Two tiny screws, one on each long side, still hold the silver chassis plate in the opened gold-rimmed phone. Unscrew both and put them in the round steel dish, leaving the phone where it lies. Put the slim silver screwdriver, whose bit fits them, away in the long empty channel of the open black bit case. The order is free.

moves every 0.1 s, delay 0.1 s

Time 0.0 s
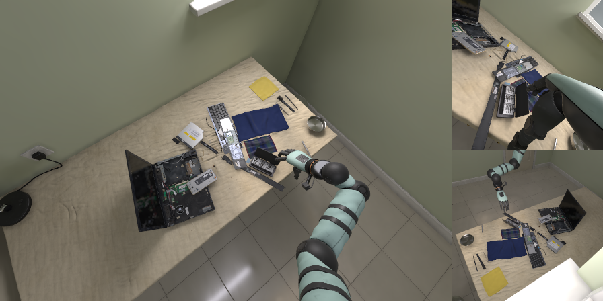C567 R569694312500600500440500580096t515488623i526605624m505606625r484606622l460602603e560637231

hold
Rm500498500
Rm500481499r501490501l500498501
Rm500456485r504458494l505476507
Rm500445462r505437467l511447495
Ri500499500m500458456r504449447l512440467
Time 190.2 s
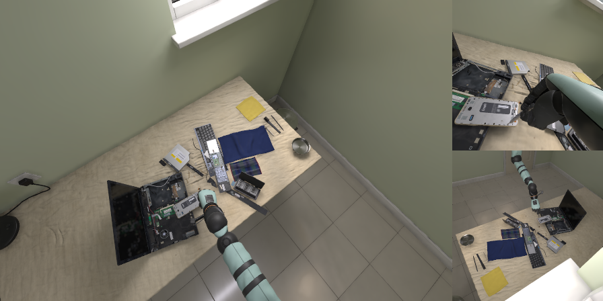C567 R470720276474596496488501599000t515539624i521553625m505551624r488543555l472540551e536643188

R500500500492533496500
R500500499492534495500
R499500498492531496500
R499501498493526497500
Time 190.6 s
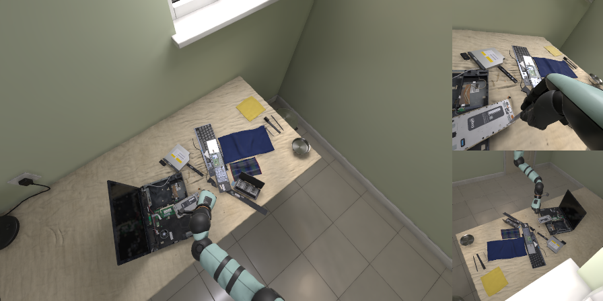C567 R470720276477597496537512592000t515539624i521553625m505551624r488543555l472540551e528644197

R500502499495515497500
R499502499
Rt501511496i499490496m500496498
Rt501508497i499492496m500497498
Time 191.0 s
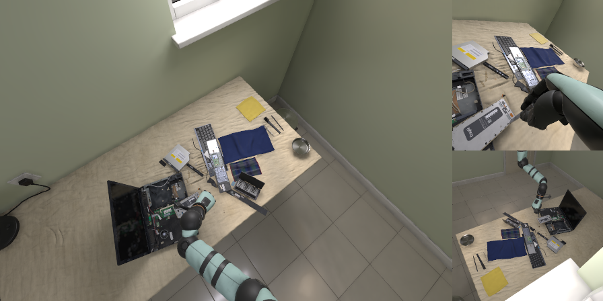C567 R470721275478598495554516583000t515539624i521553625m505551624r488543555l472540551e519643202

hold
Rm500498499
hold
hold
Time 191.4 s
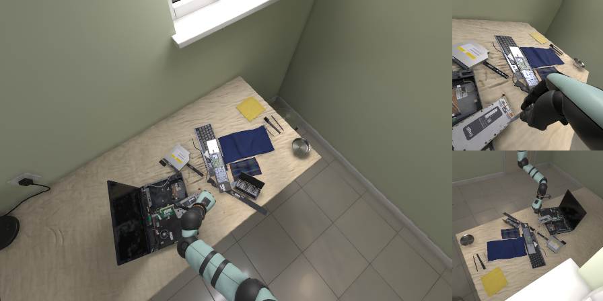C567 R470721275479598495554516583000t515538624i521553625m505551624r488543555l472540551e519643203

hold
hold
R499500500
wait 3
R500499500
hold
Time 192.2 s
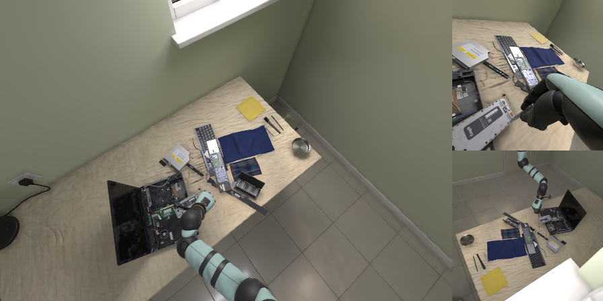C567 R470721275479598495554516583000t515538624i521553625m505551624r488543555l472540551e518643203

hold
hold
hold
R500500499
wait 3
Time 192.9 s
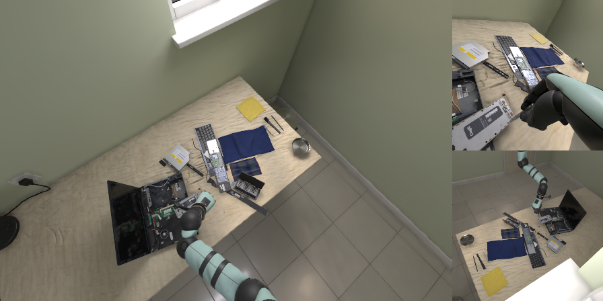C567 R470721275479598495554516583000t515538624i521553625m505551624r488543555l472540551e518643203

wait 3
R501501500
R501502500
R500502500
R500502500
R500503500
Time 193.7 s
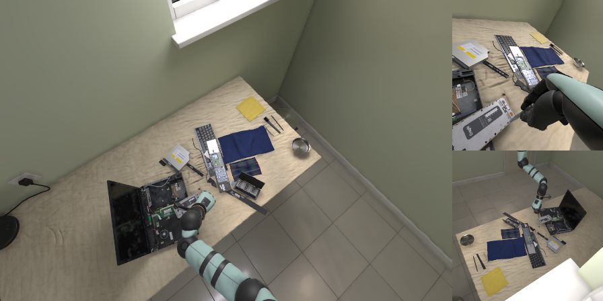C567 R470721275479598495554516583000t515538624i521553625m505551624r488543555l472540551e519643203

R500504500
R500504500
R500503500
R500503500
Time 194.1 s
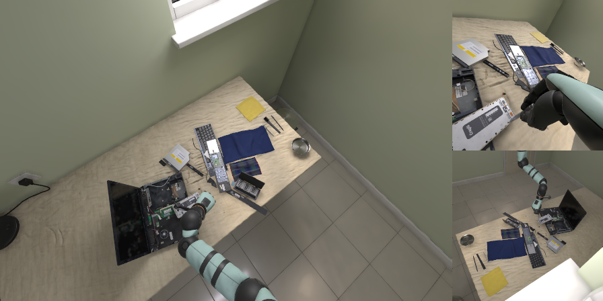C567 R470723275479598495554516583000t515538624i521553625m505551624r488543555l472540551e519643203

R499503501
R500503500
hold
hold
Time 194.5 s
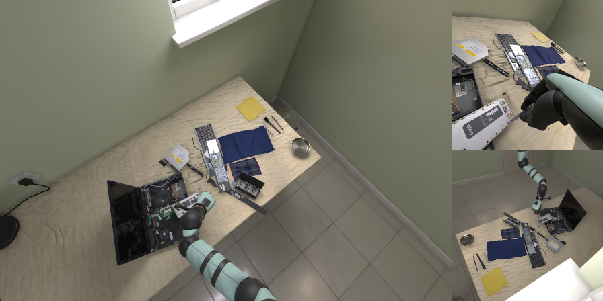C567 R470724275479598495554516583000t515538624i521553625m505551624r488543555l472540551e518643203

hold
hold
hold
R500502500
R500504500
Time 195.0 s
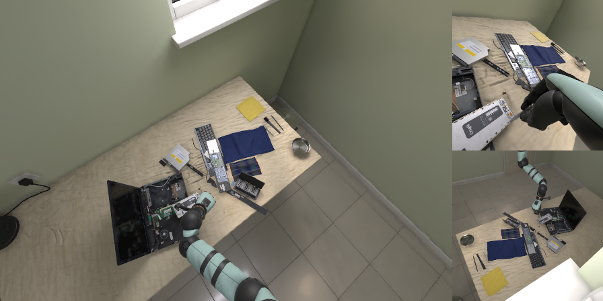C567 R470724275479598495554516583000t515538624i521553625m505551624r488543555l472540551e518643203

Rt500510497i500492498m500497499
R499502498500499500500t500512496i499491497m500496498
R499502498501496501500t501514495i499490496m500495498
R500503499502491501500m500494497
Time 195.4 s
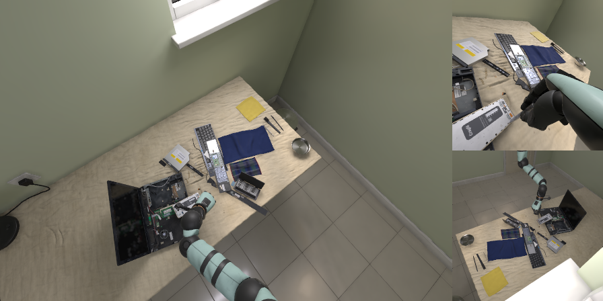C567 R470725275478598495554516583000t515538624i521554625m505551624r488543555l472540551e519643203

R502503499503486502500t501515495i499490496
R501503498504483503500
R501503498505481503500
R500503498505480503500
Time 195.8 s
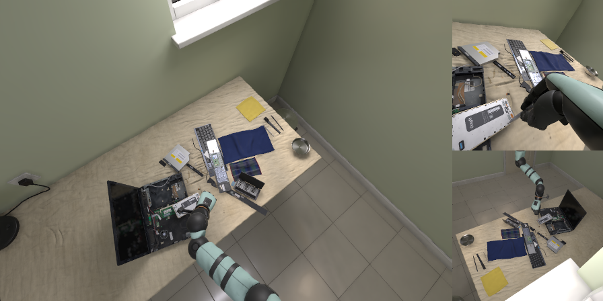C567 R470725275477597496537513592000t515539624i521554625m505551624r488543555l472540551e526644198

R500503498504481503500
R500503498504482502500
R500503498504484502500
R500503497503488502500
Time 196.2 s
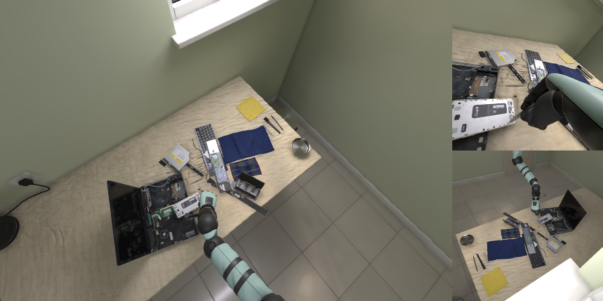C567 R470725276475597495509507599000t515539624i521554625m505551624r488543555l472540551e533644193

R500503497502493501500
hold
R500503498
hold
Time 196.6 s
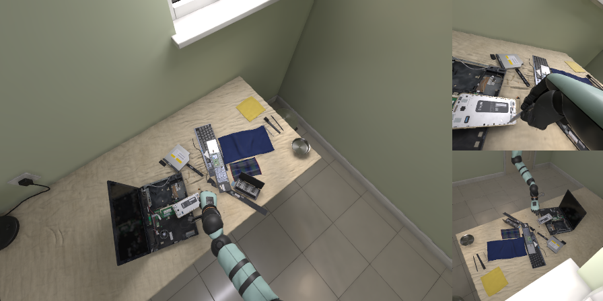C567 R470725275474596496498504600000t515539624i521554625m505551624r488543555l472540551e535644190

hold
R500503498502494501500
R500503498504487502500
R501503497506481502500
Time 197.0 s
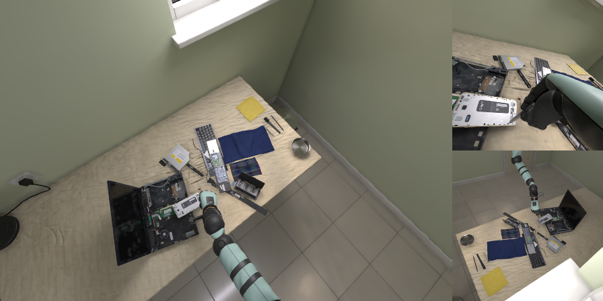C567 R470725275473596496491501600000t515539624i521554625m505551624r488543555l472540551e535644190

R501503497508476503500
R501504496508473504500
R500503497508473504500
R500503497507473504500
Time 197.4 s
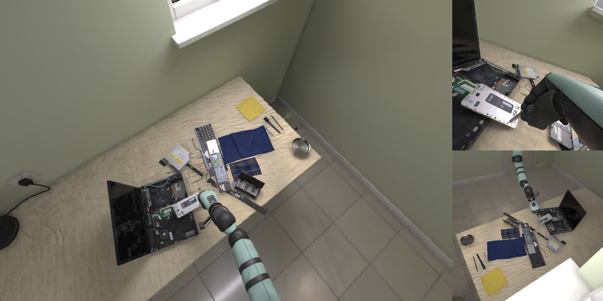C567 R470725275470595497457489590000t515539624i521554625m505551624r488543555l472540551e534644187

R500504497507473504500
R500504499507473504500
R500504498506473503500
R501503498506472503500
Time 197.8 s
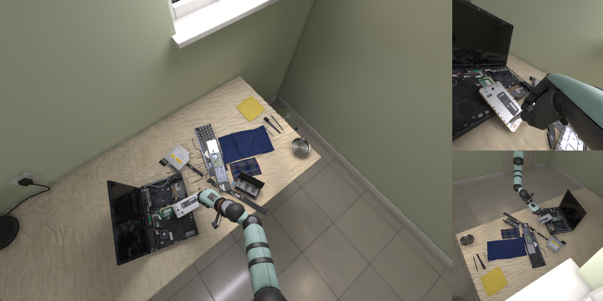C567 R470725275466594496427477564000t515539624i521554625m505551624r488543555l472540551e530644197

R500503498507472503500
R498503498508473502500
R496502496508473500500
R495501494509473498500
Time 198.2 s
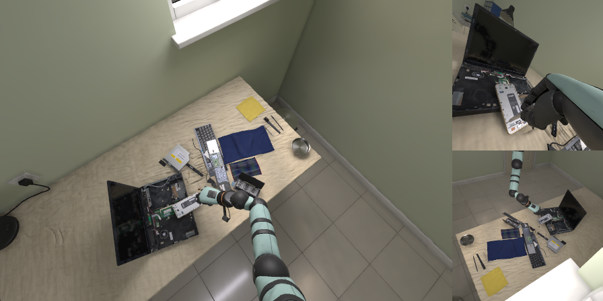C567 R470725275465594494410469532000t515539624i521554625m505551624r488543555l472540551e531641218

R495501494510473498500
R496502492511473498500
R498502492512474498500t501514495i499488495m500495498
R497502491513474498500
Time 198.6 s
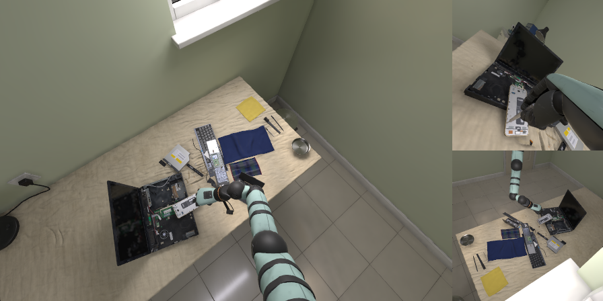C567 R469724273471596497406471484000t515539624i521554625m505551624r488543555l472540551e530636234

R497503492512475497500
R498503493510479497500
R499503495507484498500
R499503496503491498500
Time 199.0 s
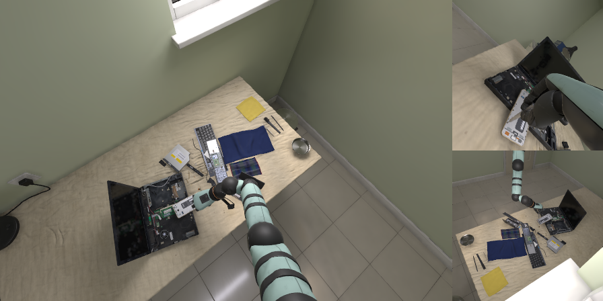C567 R468724271474596504415478452000t515539624i521554625m505551624r488543555l472540551e527633239

R499503498501497499500
hold
hold
hold
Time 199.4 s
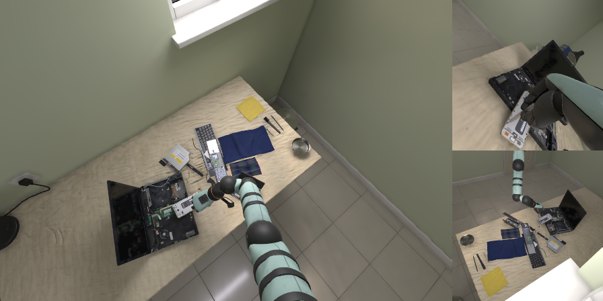C567 R468724271474597505419481445000t515539624i521554625m505551624r488543555l472540551e526633240

R500502499
R500500499
hold
R499499500
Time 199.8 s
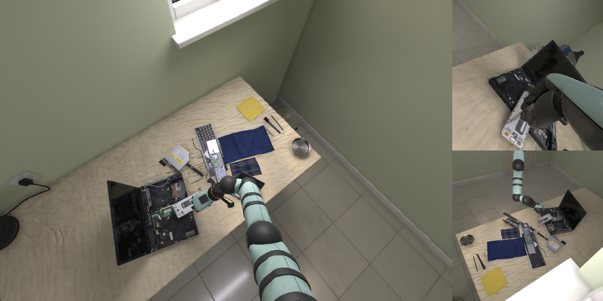C567 R468724271475597504419481445000t515539624i521554625m505551624r488543555l472540551e526633240

R500498500t501512496i499490496m500496498
R500497500t501510496i499491496m500497498
R500497500t501508497i500492497
R500496500
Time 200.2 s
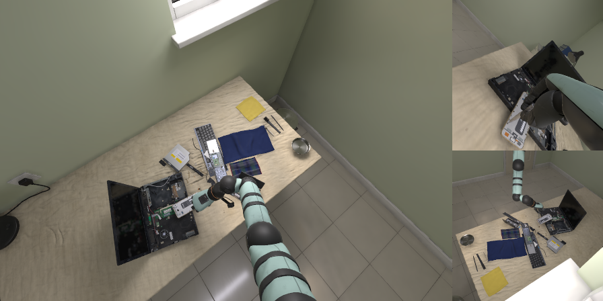C567 R468723271475597505419481445000t515538624i521554625m505551624r488543555l472540551e526633240

R500496499t501509497
R500497500m500498499
R500497500
R500497500
